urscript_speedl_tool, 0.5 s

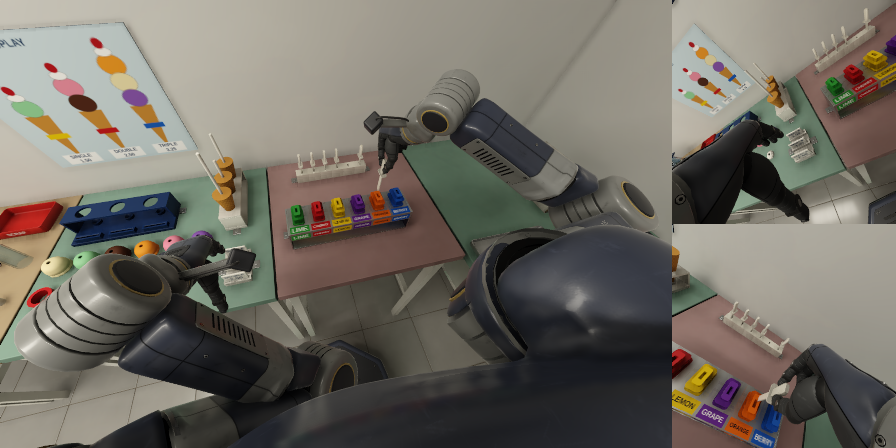R 120 376 450, -4 100 1, -20 -2 98, 5, tips 15 30 124, 16 57 125, 6 44 63, -10 42 57, -22 41 51. L -217 397 161, 0 100 0, 36 0 -93, 96, tips 15 12 123, 21 -106 124, 4 -106 125, -13 -107 122, -28 -104 102. Base. Camera 1422, 0 82 58, 100 0 0

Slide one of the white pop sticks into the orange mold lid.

speedl(in_tool([-0.001, -0.007, 0.013, 0.01, 0.00, 0.00]), a=5) # right
rq_move(255) # right
set_thumb([0.000, 0.000, 0.000]) # right
set_index([0.000, 0.000, 0.000]) # right
set_middle([0.000, 0.000, 0.000]) # right
set_ring([0.000, 0.000, 0.000]) # right
set_little([0.000, 0.000, 0.000]) # right
speedl(in_tool([0.000, -0.001, 0.000, 0.00, 0.00, 0.00]), a=5) # left
rq_move(0) # left
set_thumb([0.000, 0.000, 0.000]) # left
set_index([0.000, 0.000, 0.000]) # left
set_middle([0.000, 0.000, 0.000]) # left
set_ring([0.000, 0.000, 0.000]) # left
set_little([0.000, 0.000, 0.000]) # left
set_base([0.000, 0.000, 0.000])
